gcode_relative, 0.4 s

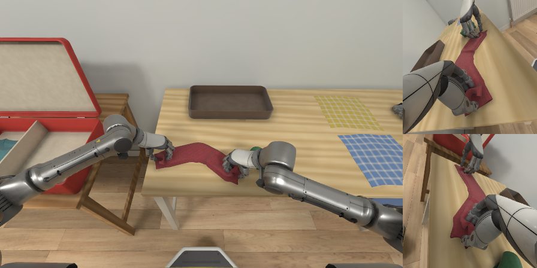R 451 -133 841, 0 0 -100, 62 79 0, 36, tips 14 25 134, 24 77 135, 7 77 135, -12 77 131. L 520 171 842, 0 0 -100, -28 96 0, 36, tips 14 -24 135, 25 -77 136, 6 -77 135, -12 -77 131. Base. Head 0 50. Camera 131 0 1468, 64 0 -77, 0 -100 0

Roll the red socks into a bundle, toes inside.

T1 G91 G1 X-2.6 Y-3.8 Z-0.5 A0.0 B0.0 C0.0 S36.1
T2 G91 G1 X-1.5 Y4.0 Z-0.8 A0.0 B0.0 C0.0 S36.2
